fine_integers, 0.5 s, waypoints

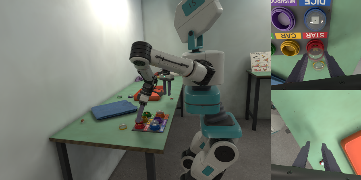R 289 -336 84, 0 0 -100, 79 -61 0, 36. L 407 148 63, 34 4 -94, -11 99 0, 51. Base. Camera 104 1090 485, 30 -92 -24, -95 -29 -9
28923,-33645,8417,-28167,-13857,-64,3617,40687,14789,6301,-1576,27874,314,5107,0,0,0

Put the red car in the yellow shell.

27063,-42216,7536,-31023,-4956,-65,3617,40690,14780,6295,-1576,27875,321,4152,15,21,2
